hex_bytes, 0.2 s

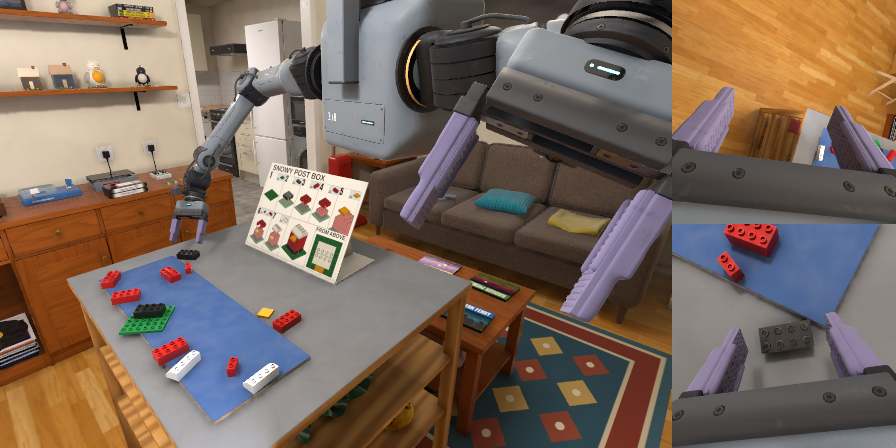R -493 487 1098, -9 78 -62, -99 0 15, 79. L 94 100 203, -53 80 -27, -77 -32 55, 94. Base. Camera 551, -1 38 93, 100 2 0

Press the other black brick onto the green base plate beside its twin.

7817F792B8077E97E129A800800800800800800000800800800
